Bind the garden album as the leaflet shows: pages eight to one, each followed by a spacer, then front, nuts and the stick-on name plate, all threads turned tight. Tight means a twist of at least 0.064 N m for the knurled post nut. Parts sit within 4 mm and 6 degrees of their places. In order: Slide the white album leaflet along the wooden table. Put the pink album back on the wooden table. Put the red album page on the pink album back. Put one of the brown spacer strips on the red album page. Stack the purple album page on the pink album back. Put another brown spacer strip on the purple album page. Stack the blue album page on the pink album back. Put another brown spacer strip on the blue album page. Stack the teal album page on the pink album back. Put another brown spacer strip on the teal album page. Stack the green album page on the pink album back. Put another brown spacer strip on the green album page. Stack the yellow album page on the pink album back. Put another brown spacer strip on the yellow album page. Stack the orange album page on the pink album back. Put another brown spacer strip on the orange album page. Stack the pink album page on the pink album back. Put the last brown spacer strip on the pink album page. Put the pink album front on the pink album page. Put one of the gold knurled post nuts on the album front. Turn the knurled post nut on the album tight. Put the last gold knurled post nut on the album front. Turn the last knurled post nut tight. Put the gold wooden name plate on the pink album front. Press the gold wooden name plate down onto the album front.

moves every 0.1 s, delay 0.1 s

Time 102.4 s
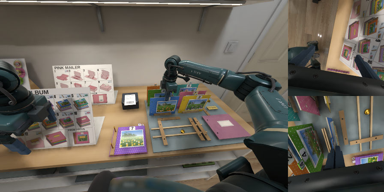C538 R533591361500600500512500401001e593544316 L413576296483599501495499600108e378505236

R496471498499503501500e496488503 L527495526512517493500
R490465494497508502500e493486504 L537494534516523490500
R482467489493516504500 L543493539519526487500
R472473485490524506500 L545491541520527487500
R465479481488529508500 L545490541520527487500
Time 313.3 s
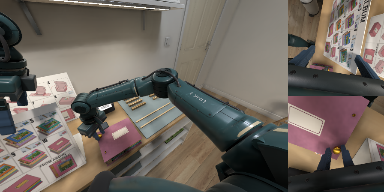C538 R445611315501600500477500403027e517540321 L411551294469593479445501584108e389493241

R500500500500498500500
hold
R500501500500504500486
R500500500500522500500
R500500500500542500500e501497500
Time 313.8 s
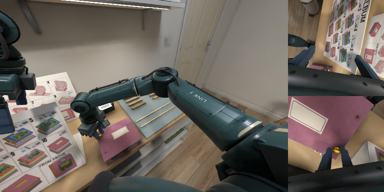C538 R445612314501600500468500405019e517540321 L411551294469593479445500584108e389493241

R500500501500553500500
R501500501500555500500e501495500
R501499501500555500492
R501499501500553500500e501495500
R501499501501541500500
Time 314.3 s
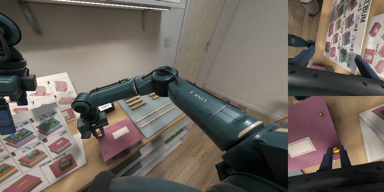C538 R445612315500600499404500472019e517538321 L411551294469593479445501584108e389493241

R501499500501527500500
R500499499500519500500
R500499499500518500500
R500499500500518500500
R500499500500520500500e498496499
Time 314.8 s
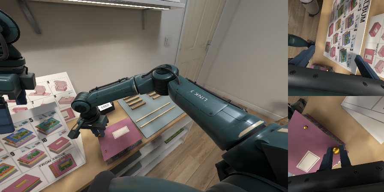C538 R445612315500600500401500512019e517537321 L411551294469593479445500584108e389493241

R500499500500533500500
R501499500500546500500e498494499
R501499499500553500500
R501499499500555500500
R500499499500555500500e499495499
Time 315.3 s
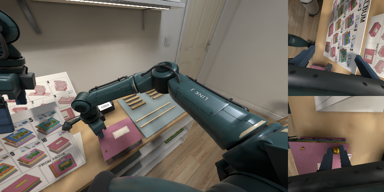C538 R445611315500600500439500579019e517535321 L411551294469593479445500584108e389493241

R500499500500553500500
R500499500500540500500
R500499499500527500500e499496499
R500499499500520500500
R500499499500518500500
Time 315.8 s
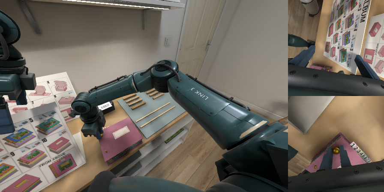C538 R445612314500600500501500600019e516533320 L411551294469593479445501584108e389493241

R500499500500518500500
R500499500500520500500e500495499
R500499500500533500500
R500499500500546500500
R500499499500553500500e497491497
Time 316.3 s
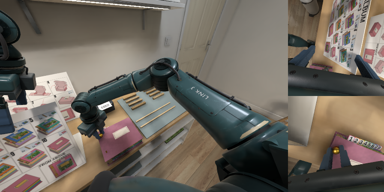C538 R445612314500600500551500586019e516532320 L411551294469593479445501584108e389493241

R499499499500555500500
R499499499500555500500
R499499500500555500500e496493497
R499498500500555500500
R499498500500555500500
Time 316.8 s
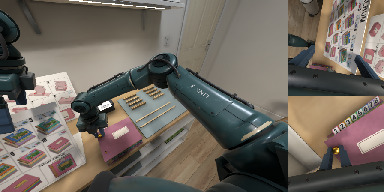C538 R445612314500600500600500505019e514528318 L411551294469593479445500584108e389493241

R500498500500555500500e497490496
R500498501500552500500
R500498500500533500500
R499499500500513500500
hold
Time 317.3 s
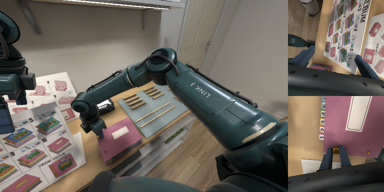C538 R445612314500600500580500440019e513525317 L411551294469593479445501584108e389493241

hold
R500499499500480500510
R501499499500459500508e502503502
R501499500500450500500
R501500500500450500500
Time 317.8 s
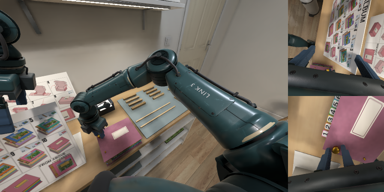C538 R445611314500600500598500481027e514526318 L411551294469593479445500584108e389493241

R501501500500450500500
R501501500500450500500e503507503
R501500500500450500500
R500500500500450500500
R500500500500450499500e501505501
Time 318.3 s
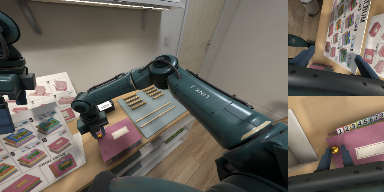C538 R445611314500600500576500565027e516531320 L411551294469593479445500584108e389493241

R500501501500450500500
R500500501500450500500
R501500500500453500500e501503501
R500500500500470500500
R500500500500488500500
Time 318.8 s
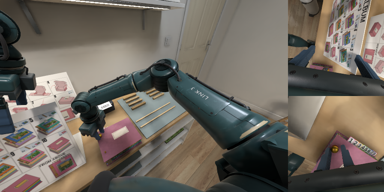C538 R445611314500600500509500600027e516533320 L411551294469593479445501584108e389493241

R500500500
hold
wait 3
R500501500
hold
hold
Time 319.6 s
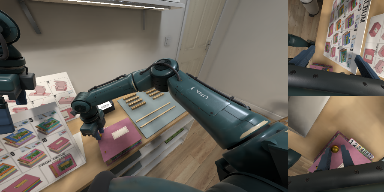C538 R445612315500600500505500600027e516533320 L411551294469593479445500584108e389493241

hold
R500500500500520500486
R500500500500540500500
R499500499500549500500e498494498
R499500500500550500500
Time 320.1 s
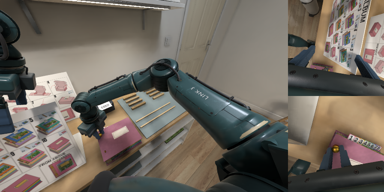C538 R445612314500600500548500588019e516532320 L411551294469593479445500584108e389493241

R499500500501550500500
R500500501501550500493e497492497
R500500501500550500504
R500500500500498500500 L500500500
hold
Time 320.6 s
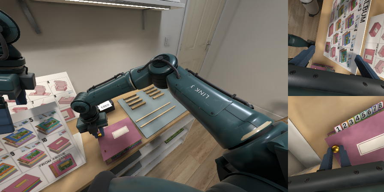C538 R445612314500600500591500541019e515530319 L411551294469593479445501584108e389493241

hold
hold
hold
R500500499500505500500
R499500499500509500500
R500500499500507500500
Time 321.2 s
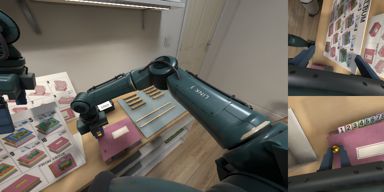C538 R445612314500600500586500550019e515530319 L411551294469593479445500584108e389493241

hold
hold
R500500500500510500500e499497499
R500500500500518500500
R500500500500514500500
